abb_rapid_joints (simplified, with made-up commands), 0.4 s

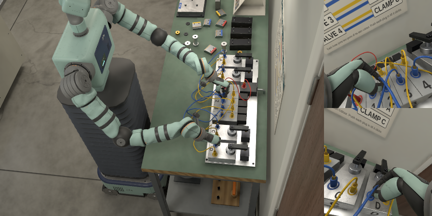R joints 29 22 -12 76 39 -69 59, 585 -237 85, 11 30 -95, 95 -31 1, 0, tips 14 31 104, 14 46 105, 5 36 57. L joints 49 11 -40 59 34 -63 80, 601 24 85, 6 -31 -95, -98 -17 -1, 0, tips 14 -29 104, 14 -45 106, 6 -37 56. Torso joints 384. Base. Camera 687 -1132 1615, -20 56 -80, 98 16 -13
T_ROB_R: MoveAbsJ [29.2,21.7,-11.5,76.5,38.8,-69.2,58.8], v10, fine, tool0;
T_ROB_R: g_MoveTo 0.0;
T_ROB_R: Set_thumb [14.3,31.2,104.2];
T_ROB_R: Set_index [14.5,45.8,105.0];
T_ROB_R: Set_middle [5.4,36.4,56.8];
T_ROB_L: MoveAbsJ [48.6,10.6,-39.7,59.0,34.2,-63.5,79.7], v10, fine, tool0;
T_ROB_L: g_MoveTo 0.0;
T_ROB_L: Set_thumb [13.9,-29.2,104.3];
T_ROB_L: Set_index [14.0,-45.3,105.7];
T_ROB_L: Set_middle [5.7,-37.0,56.1];
Set_torso [383.7];
Set_base [0.0,0.0,0.0];

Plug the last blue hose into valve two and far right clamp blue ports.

T_ROB_R: MoveAbsJ [29.0,21.8,-11.4,77.2,39.0,-70.5,59.2], v10, fine, tool0;
T_ROB_R: Set_thumb [13.9,41.2,100.9];
T_ROB_R: Set_index [15.2,36.9,101.7];
T_ROB_R: Set_middle [5.4,37.5,53.4];
T_ROB_L: MoveAbsJ [49.0,11.2,-41.3,59.4,35.2,-64.3,81.1], v20, fine, tool0;
T_ROB_L: Set_thumb [12.9,-34.2,103.3];
T_ROB_L: Set_index [14.0,-40.3,103.7];
T_ROB_L: Set_middle [5.7,-37.1,54.9];
Set_torso [382.3];
Set_base [-0.1,0.0,0.0];
